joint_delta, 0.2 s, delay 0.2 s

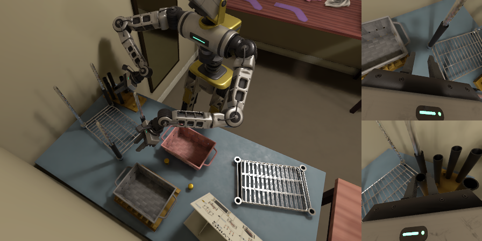R joints 80 50 -118 121 8 -96 123, 474 -296 136, 74 -49 -45, -55 -83 0, 24. L joints 56 27 -57 83 43 -59 21, 627 87 158, 62 -31 -72, -45 -89 0, 33. Torso joints 456. Base. Camera 791 542 986, -40 -40 -82, -69 73 -2

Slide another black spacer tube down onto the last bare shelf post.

R574524539551569478438496 B500500500
